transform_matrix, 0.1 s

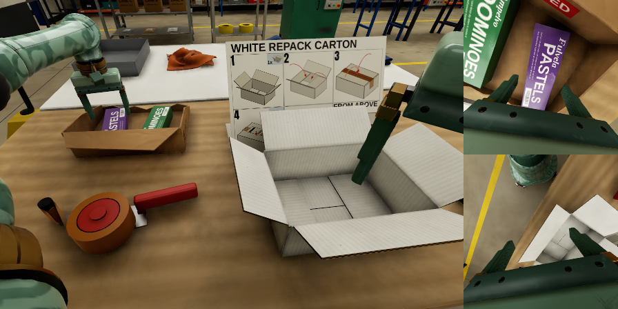R 412 -13 262, 0 0 -100, 0 100 0, 110. L 452 704 70, -1 0 -100, -83 56 1, 87. Base. Head 38 41. Camera 207 52 420, 59 46 -66, 61 -79 0
right matrix: -1.000 0.000 -0.002 0.412 0.000 1.000 -0.001 -0.013 0.002 -0.001 -1.000 0.262; gripper: 0.110
left matrix: -0.559 -0.829 -0.014 0.452 -0.829 0.559 0.005 0.704 0.004 0.014 -1.000 0.070; gripper: 0.087
base: 0.000 0.000 0.000
head: 0.662 0.716

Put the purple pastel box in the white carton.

right matrix: -1.000 0.000 -0.001 0.412 0.000 1.000 0.000 -0.013 0.001 0.000 -1.000 0.262
left matrix: -0.559 -0.829 -0.011 0.452 -0.829 0.559 0.005 0.704 0.002 0.011 -1.000 0.045
